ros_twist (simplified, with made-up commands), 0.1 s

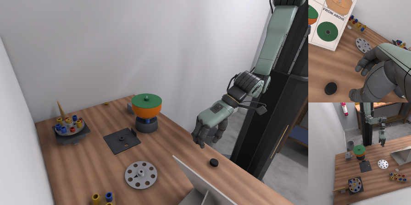R 536 206 959, 1 -1 -100, 100 -2 1, 46, tips 19 23 149, 31 89 150, 8 89 150, -13 48 80. Base. Camera 922 596 1401, -31 -82 -48, -94 34 3

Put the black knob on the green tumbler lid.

twist: {linear: {x: -0.058, y: 0.108, z: -0.121}, angular: {x: 0.01, y: 0.01, z: 0.53}}
gripper: {position: 0.047}
thumb: {thumb_x: 0.000, thumb_y: 0.000, thumb_z: 0.000}
index: {index_x: 0.000, index_y: 0.000, index_z: 0.000}
middle: {middle_x: 0.000, middle_y: 0.000, middle_z: 0.000}
ring: {ring_x: 0.000, ring_y: 0.000, ring_z: 0.000}
cmd_vel: {linear: {x: 0.000, y: 0.000}, angular: {z: 0.00}}
